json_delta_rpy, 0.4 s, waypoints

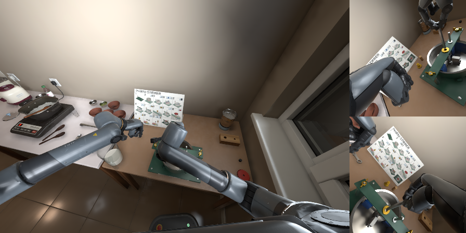R 483 -40 276, 4 -13 -99, 100 -7 5, 0, tips 17 40 123, 24 52 123, 6 57 125, -14 43 56. L 532 168 249, 0 -1 -100, -76 65 -1, 0, tips 24 -44 81, 23 -47 123, 6 -43 75, -13 -40 67. Base. Head -4 46. Camera 131 -6 799, 69 -5 -72, -7 -100 0

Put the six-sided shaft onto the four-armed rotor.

{"right": {"position": {"x": -0.7, "y": -0.4, "z": -3.1}, "rotation": {"roll": -0.1, "pitch": -0.5, "yaw": 8.0}, "thumb": {"thumb_x": -1.6, "thumb_y": 15.1, "thumb_z": -6.0}, "index": {"index_x": 0.0, "index_y": -3.0, "index_z": -1.0}, "middle": {"middle_x": 0.0, "middle_y": -12.3, "middle_z": -6.2}, "ring": {"ring_x": 0.2, "ring_y": -0.7, "ring_z": 0.7}}, "left": {"position": {"x": 0.0, "y": 0.2, "z": 0.0}, "thumb": {"thumb_x": 0.0, "thumb_y": -0.1, "thumb_z": 0.1}, "index": {"index_x": 0.2, "index_y": 0.1, "index_z": -0.2}, "middle": {"middle_x": 0.0, "middle_y": 0.0, "middle_z": -0.1}, "ring": {"ring_x": 0.0, "ring_y": 0.0, "ring_z": -0.1}}}
